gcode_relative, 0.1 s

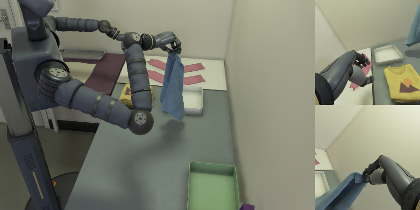R 575 -139 441, 62 1 -79, 77 23 60, 0, tips 14 37 126, 22 51 126, 4 52 128, -13 47 122, -28 49 109. L 522 283 223, 16 -43 -89, -93 23 -28, 40, tips 15 -20 124, 21 -74 125, 4 -75 125, -13 -74 122, -28 -76 109. Base. Camera 65 -1203 1042, 30 74 -60, 93 -37 1

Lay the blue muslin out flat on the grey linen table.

M100 (base) -9.2 0.1 -1.3
